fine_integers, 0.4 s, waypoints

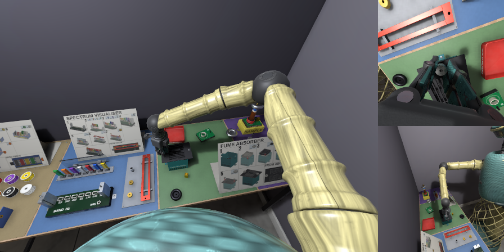R 600 209 133, 0 0 -100, 94 -33 0, 22. Base. Head 6 46. Camera 131 8 849, 69 7 -72, 10 -99 0
60020,20923,13315,25623,18118,-29,2199,0,0,0,1007,8002

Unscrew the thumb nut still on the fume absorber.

60044,21008,13325,25727,18097,7,3618,-1,0,6,1028,8007
